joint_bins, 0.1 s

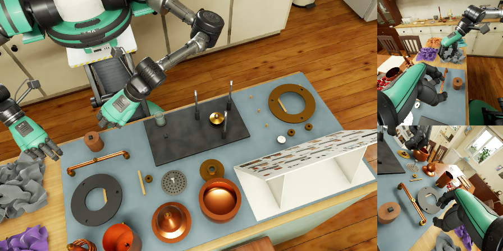R joints 58 72 -52 124 68 -57 23, 478 -200 173, 13 6 -99, 87 47 14, 30, tips 15 24 124, 23 70 125, 6 70 125, -10 40 66, -21 39 60. L joints 77 38 -60 94 106 -73 3, 455 6 239, -40 -27 -88, -53 85 -2, 30, tips 15 -24 124, 24 -69 126, 6 -69 125, -10 -40 66, -21 -39 60. Torso joints 310. Base. Camera 982 134 929, -51 10 -85, 30 95 -7

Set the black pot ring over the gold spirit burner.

128 128 128 127 128 128 127 80 128 128 128 128 128 128 128 128 128 128 128 128 128 128 128 128 127 128 127 128 128 128 79 128 128 128 128 128 128 128 128 128 128 128 128 128 128 128 128 129 121 129
